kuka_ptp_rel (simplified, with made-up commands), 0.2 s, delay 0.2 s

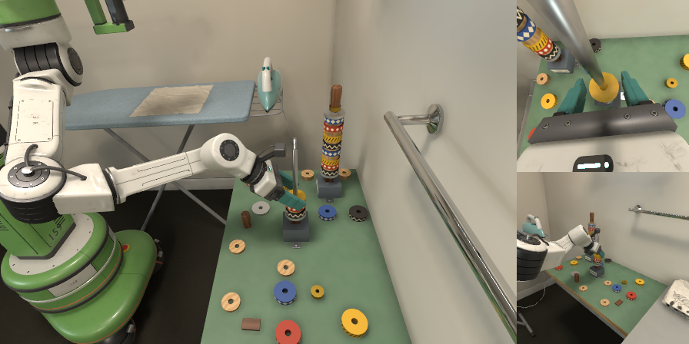R joints 74 73 -110 111 32 -43 -130, 919 -143 147, 71 13 -69, 18 -98 0, 64. Torso joints 386. Base. Camera 904 -669 640, -11 78 -62, 99 7 -9

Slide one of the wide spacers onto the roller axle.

PTP_REL {A1 3.04, A2 -1.76, A3 -1.22, A4 6.04, A5 -4.65, A6 -5.15, A7 3.57}
GRIP(57.4)
